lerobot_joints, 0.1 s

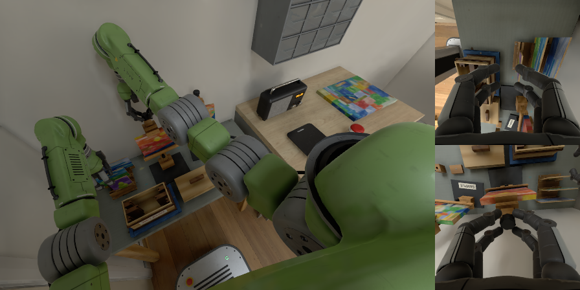R joints -17 68 13 30 115 154 44, 666 -19 318, -7 0 -100, 4 100 -1, 17, tips 19 -17 147, 18 16 147, -18 16 146, -18 -16 146. L joints 0 6 71 31 119 148 -58, 552 201 180, -9 1 -100, 99 4 -9, 26, tips 19 20 146, 18 -21 147, -18 -21 147, -18 21 146. Torso joints 739. Base. Camera 100 -33 797, 52 -28 -81, -47 -88 0
{"right_j1.pos": -16.6, "right_j2.pos": 68.2, "right_j3.pos": 13.0, "right_j4.pos": 30.2, "right_j5.pos": 115.5, "right_j6.pos": 154.4, "right_j7.pos": 43.6, "right_grip.pos": 13, "right_thumb_x.pos": 18.7, "right_thumb_y.pos": -16.6, "right_thumb_z.pos": 147.0, "right_index_x.pos": 18.4, "right_index_y.pos": 16.3, "right_index_z.pos": 146.6, "right_middle_x.pos": -18.4, "right_middle_y.pos": 15.6, "right_middle_z.pos": 146.2, "right_ring_x.pos": -18.4, "right_ring_y.pos": -16.2, "right_ring_z.pos": 146.4, "left_j1.pos": 0.0, "left_j2.pos": 6.0, "left_j3.pos": 70.8, "left_j4.pos": 30.7, "left_j5.pos": 119.2, "left_j6.pos": 147.8, "left_j7.pos": -58.0, "left_grip.pos": 20, "left_thumb_x.pos": 18.8, "left_thumb_y.pos": 20.4, "left_thumb_z.pos": 146.4, "left_index_x.pos": 18.4, "left_index_y.pos": -21.1, "left_index_z.pos": 146.7, "left_middle_x.pos": -18.4, "left_middle_y.pos": -20.7, "left_middle_z.pos": 146.7, "left_ring_x.pos": -18.4, "left_ring_y.pos": 20.8, "left_ring_z.pos": 146.2, "t1.pos": 739.4, "forward.pos": 0.0, "left.pos": 0.0, "turn_left.pos": 0.0}

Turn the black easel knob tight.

{"right_j1.pos": -16.4, "right_j2.pos": 67.2, "right_j3.pos": 17.7, "right_j4.pos": 24.9, "right_j5.pos": 119.4, "right_j6.pos": 150.2, "right_j7.pos": 19.6, "right_grip.pos": 13, "right_thumb_x.pos": 18.7, "right_thumb_y.pos": -16.6, "right_thumb_z.pos": 146.8, "right_index_x.pos": 18.4, "right_index_y.pos": 16.6, "right_index_z.pos": 146.5, "right_middle_x.pos": -18.4, "right_middle_y.pos": 15.9, "right_middle_z.pos": 146.3, "right_ring_x.pos": -18.4, "right_ring_y.pos": -16.6, "right_ring_z.pos": 146.4, "left_j1.pos": 0.0, "left_j2.pos": 6.0, "left_j3.pos": 70.8, "left_j4.pos": 30.7, "left_j5.pos": 119.2, "left_j6.pos": 147.8, "left_j7.pos": -58.0, "left_grip.pos": 20, "left_thumb_x.pos": 18.8, "left_thumb_y.pos": 20.6, "left_thumb_z.pos": 146.4, "left_index_x.pos": 18.4, "left_index_y.pos": -21.0, "left_index_z.pos": 146.7, "left_middle_x.pos": -18.4, "left_middle_y.pos": -20.7, "left_middle_z.pos": 146.2, "left_ring_x.pos": -18.4, "left_ring_y.pos": 21.1, "left_ring_z.pos": 146.2, "t1.pos": 739.4, "forward.pos": 0.1, "left.pos": -0.1, "turn_left.pos": 0.0}
